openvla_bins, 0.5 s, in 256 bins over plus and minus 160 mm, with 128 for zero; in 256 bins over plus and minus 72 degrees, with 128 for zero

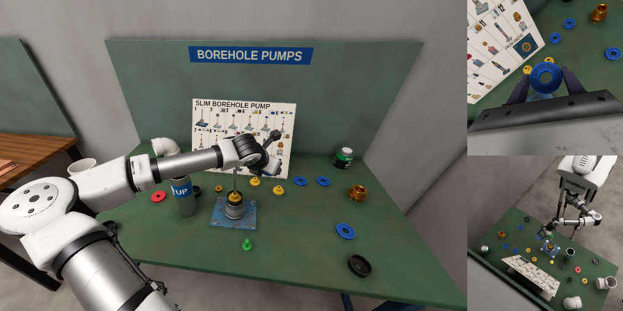R 125 40 624, 43 24 87, 79 37 -49, 63. Base. Head 5 36. Camera 649, 0 -81 -59

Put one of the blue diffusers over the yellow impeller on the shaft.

53 101 99 128 128 128 126 128 128 128 128 128
